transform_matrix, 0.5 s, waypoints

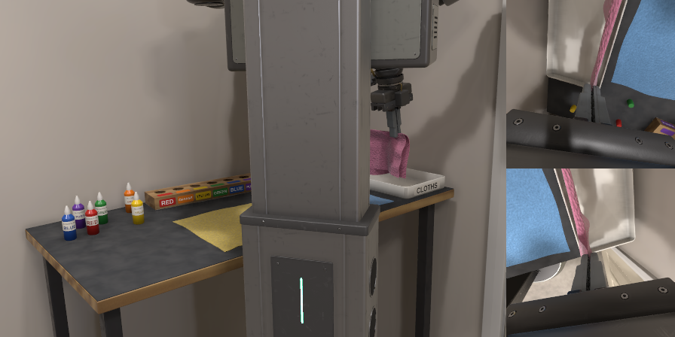R 495 -56 175, 15 -9 -98, 83 -53 17, 2. L 589 92 174, 15 -10 -98, -83 52 -18, 2. Base. Camera -951 -246 425, 90 37 -23, 37 -93 -4
right matrix: 0.535 0.832 0.146 0.495 0.845 -0.527 -0.094 -0.056 -0.001 0.174 -0.985 0.175; gripper: 0.002
left matrix: -0.532 -0.834 0.149 0.589 -0.847 0.523 -0.096 0.092 0.002 -0.177 -0.984 0.174; gripper: 0.002
base: 0.000 0.000 0.000

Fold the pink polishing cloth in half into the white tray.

right matrix: 0.535 0.811 0.238 0.551 0.845 -0.513 -0.153 -0.087 -0.002 0.283 -0.959 0.175; gripper: 0.000
left matrix: -0.528 -0.814 0.242 0.644 -0.849 0.506 -0.153 0.061 0.002 -0.286 -0.958 0.174; gripper: 0.000
